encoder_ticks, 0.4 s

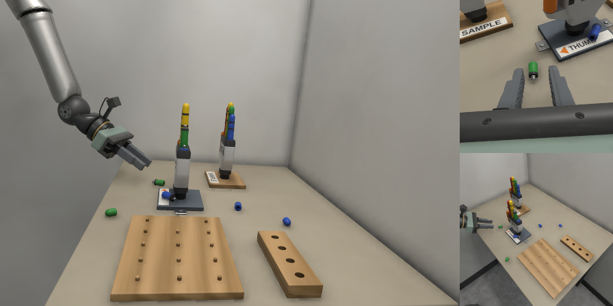R joints -71 46 -32 128 -112 35 -1, 509 197 56, 82 -27 -51, -32 -95 0, 30. Torso joints 498. Base. Camera 577 -678 281, 17 96 -20, 98 -15 10
1245,2572,1680,3504,778,2442,2034,30,498,0,0,2048

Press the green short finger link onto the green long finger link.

1258,2597,1688,3479,775,2441,2041,30,498,0,0,2048
